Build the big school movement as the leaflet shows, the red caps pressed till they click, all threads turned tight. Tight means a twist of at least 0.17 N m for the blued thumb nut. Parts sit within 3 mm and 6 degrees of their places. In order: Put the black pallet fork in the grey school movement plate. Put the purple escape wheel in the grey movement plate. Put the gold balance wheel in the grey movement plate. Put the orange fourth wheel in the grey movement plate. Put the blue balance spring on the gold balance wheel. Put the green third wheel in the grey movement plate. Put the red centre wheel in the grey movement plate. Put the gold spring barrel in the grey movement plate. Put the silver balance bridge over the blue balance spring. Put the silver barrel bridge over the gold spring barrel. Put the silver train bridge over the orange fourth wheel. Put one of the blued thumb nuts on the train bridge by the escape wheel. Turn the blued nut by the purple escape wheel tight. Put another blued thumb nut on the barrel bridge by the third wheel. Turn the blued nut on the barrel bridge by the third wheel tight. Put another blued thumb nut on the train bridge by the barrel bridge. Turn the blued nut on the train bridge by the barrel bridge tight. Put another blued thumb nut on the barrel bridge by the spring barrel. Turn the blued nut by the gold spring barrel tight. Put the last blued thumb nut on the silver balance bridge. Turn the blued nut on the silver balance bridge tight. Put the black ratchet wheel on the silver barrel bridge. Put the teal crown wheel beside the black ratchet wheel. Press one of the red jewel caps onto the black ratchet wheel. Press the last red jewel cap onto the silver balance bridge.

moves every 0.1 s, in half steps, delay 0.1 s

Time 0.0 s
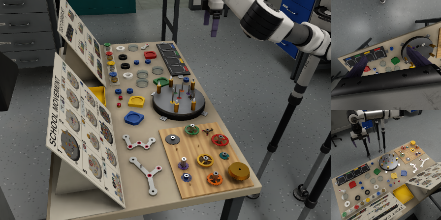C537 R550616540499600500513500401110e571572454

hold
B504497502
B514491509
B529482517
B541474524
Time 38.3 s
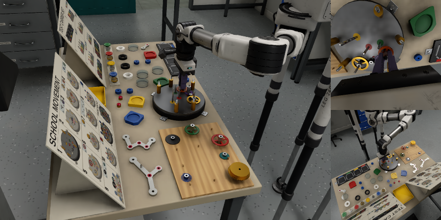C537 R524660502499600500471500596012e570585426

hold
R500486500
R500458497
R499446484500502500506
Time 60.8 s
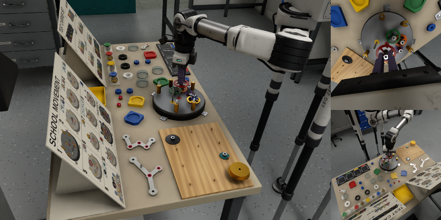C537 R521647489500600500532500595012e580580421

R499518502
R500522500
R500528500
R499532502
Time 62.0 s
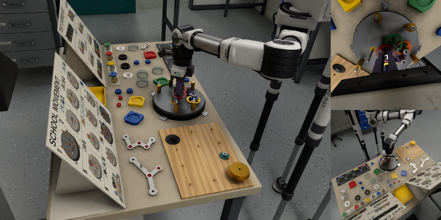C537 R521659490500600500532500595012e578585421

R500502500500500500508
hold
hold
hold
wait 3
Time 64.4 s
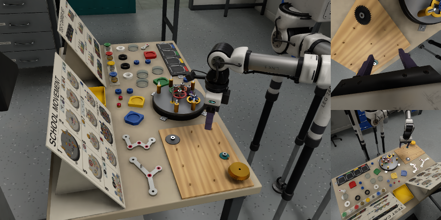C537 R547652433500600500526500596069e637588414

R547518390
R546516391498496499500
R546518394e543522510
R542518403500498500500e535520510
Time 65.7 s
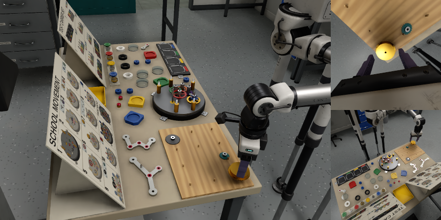C537 R563658398500600500523500597069e651594418

R498524499
R500522500
R500518500
R500512500
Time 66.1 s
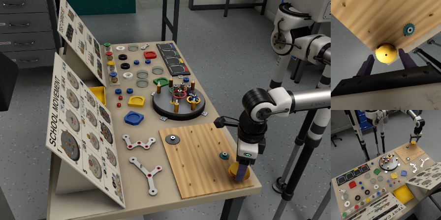C537 R563662397500600500523500597069e651596417

hold
hold
R500500500500500500460
R500500500500500500460
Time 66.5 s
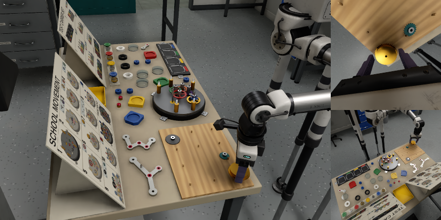C537 R563664397500600500523500597069e651597417

R500500500500500500460
R500500500500500500460
R500500500500500500490
R500500500500500500490
R500498500500500500490
R500490500
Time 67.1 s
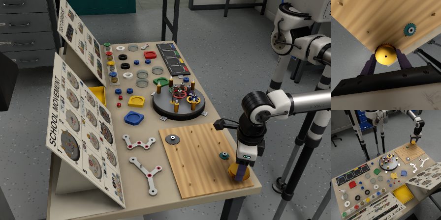C537 R563664397500600500523500597055e651597417

R500478500
R500462500
R500458500
R500466500
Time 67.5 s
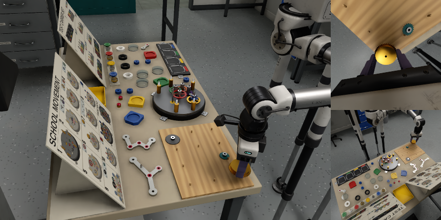C537 R563659397500600500523500597055e651595417

hold
hold
hold
R484492528
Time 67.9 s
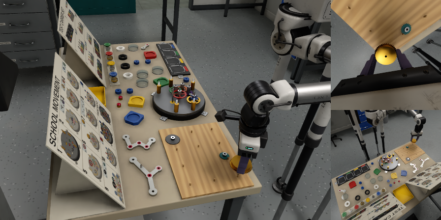C537 R563656398500600500523500597055e651593418

R466484560
R452478589
R447478598
R445478601
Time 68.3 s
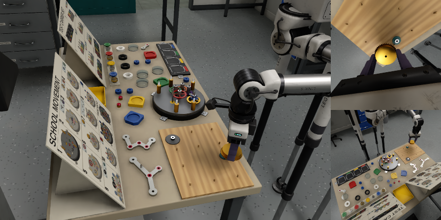C537 R556654410500600500523500597055e647591417

R445476601
R445474601
R446476603
R445476601501500498500
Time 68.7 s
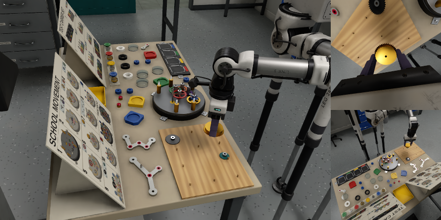C537 R544649430500600500523500597055e635586414

R445476601
R445476601e407486499
R446478600
R446476600
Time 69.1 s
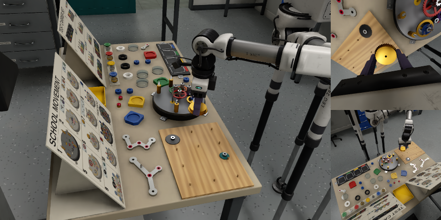C537 R531644452500600500523500597055e613582413

R444478599
R446480600
R447482595
R454488583
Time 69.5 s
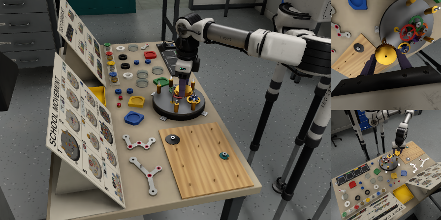C537 R522641470500600500523500597055e597579416

R464496566
R477506543
R486510525
R494514511
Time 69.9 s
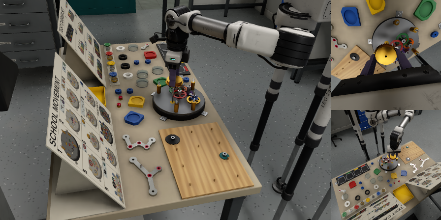C537 R515641482500600500523500597055e583577421

R499516504
R500520500
R500524500
R500528500
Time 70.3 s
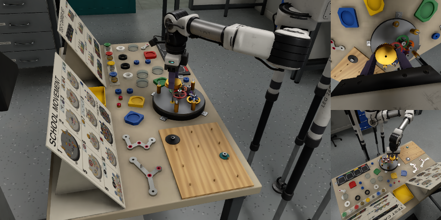C537 R514645482500600500523500597055e581578422

R500528500
R500528500
R499526502
R499528502
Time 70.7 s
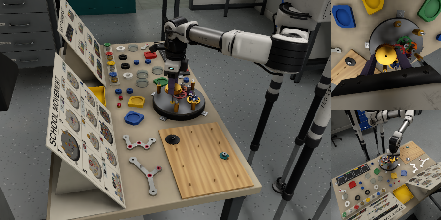C537 R515651482500600500523500597055e580581421

R499528502
R497528500
R499526502
R499518502
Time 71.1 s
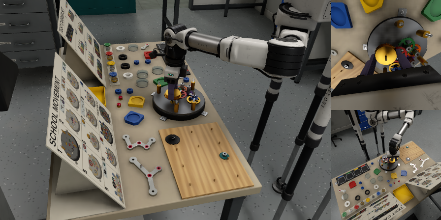C537 R514657482500600500523500597055e579584421

R499512502
hold
hold
R497504500500500500510
R497504500500500500508
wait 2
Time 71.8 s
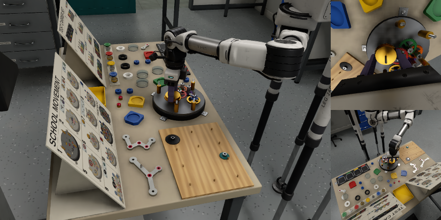C537 R514658482500600500523500597055e579585421

hold
hold
R500494500
R503468500
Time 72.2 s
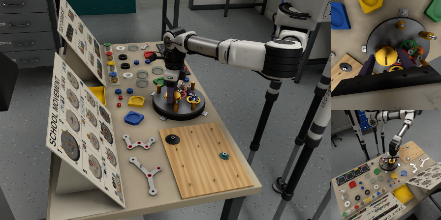C537 R514659482500600500523500597063e578585421

R502444501500500500464
R500438507
R495448519500496500500
R490468543500492500500
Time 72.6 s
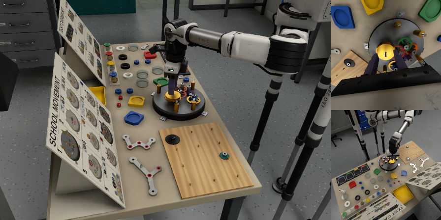C537 R514650483500600500523500597035e580581421

R484486571500486500500
R478496594498480499500
R475498605498474499500
R476498610500470500500
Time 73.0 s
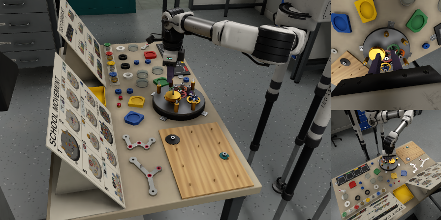C537 R511646495500600500514500599027e570577428

R476498610500468500500
R476496610500466500500
R475496612500462500500
R475498612502460501500e434504583
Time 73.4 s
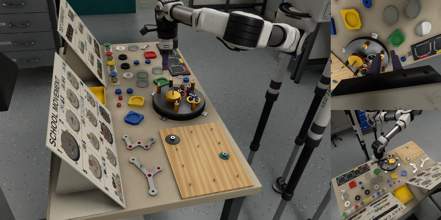C537 R506645517501600500493500600027e554574442

R475496612500460503500e433530580
R476498610500460500500e438532584
R476498610500460500500e447514595
R476498610500458500500e458498601
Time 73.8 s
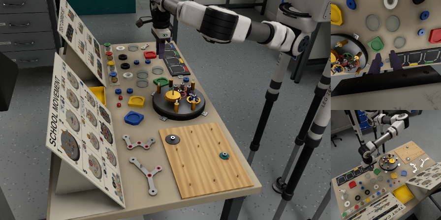C537 R500645542501600500462500593027e538578464

R476496610499458502500e464500603
R473496610500460503500
R473498610500460503500
R475498612502462501500
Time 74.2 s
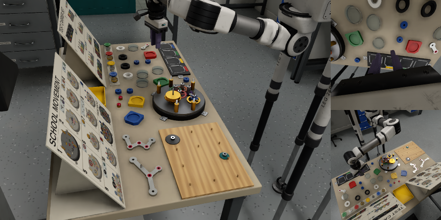C537 R495644562500600500440501580027e533578480

R475496612500464500500
R475496612500466500500
R475496612500468503500
R474498609500472503500
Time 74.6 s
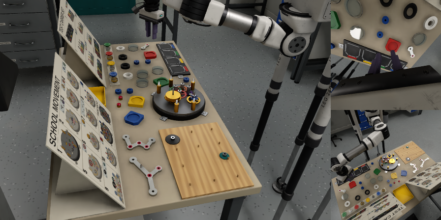C537 R490644584501600500422501563027e529580503

R475498605500476503500
R479498587502482501500
R483498568502488501500
R489498537
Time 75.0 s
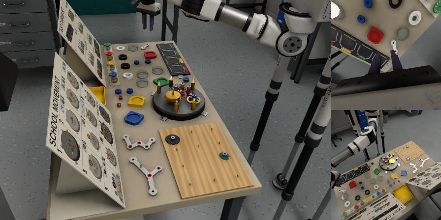C537 R486643604501600500412501548027e532585527

R496500515500498503500
R497500500
hold
hold
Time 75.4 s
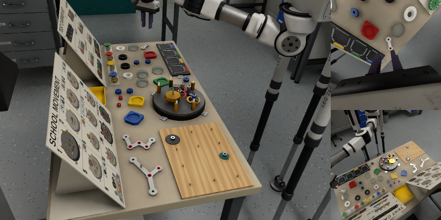C537 R484643609500600500411500545027e534586534

B500498500
B502492500
B503486500
B504485499
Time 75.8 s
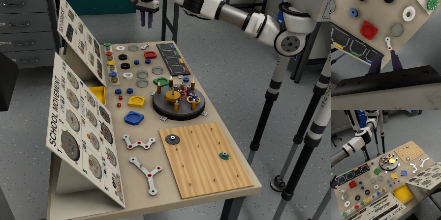C537 R483643611500600500411499545027e533586536

hold
hold
hold
R501498498
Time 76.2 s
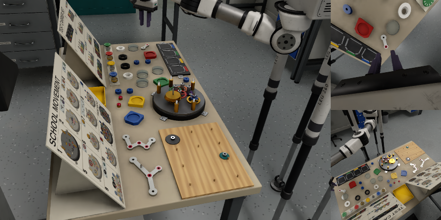C537 R482643613500600500411500546027e532586538

hold
hold
hold
R500528500
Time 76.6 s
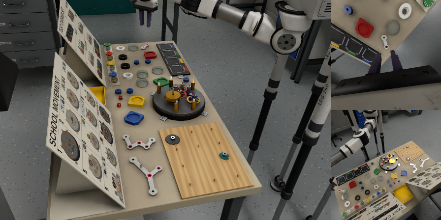C537 R482643614500600500411500546027e532586538

R500560500
R498586499
R498586499
R501576498
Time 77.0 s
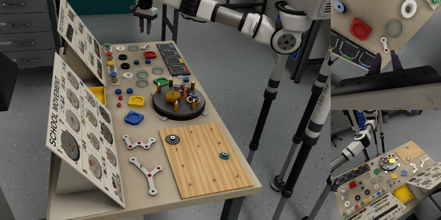C537 R482657613500600500411500546027e531593538

R501558498
R500532500
hold
hold
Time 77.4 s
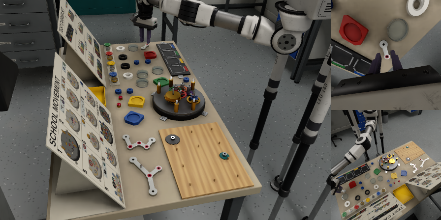C537 R482665613500600500411500546027e530597537

hold
hold
R498516499501498498500
R500530497501496498500
R500536497
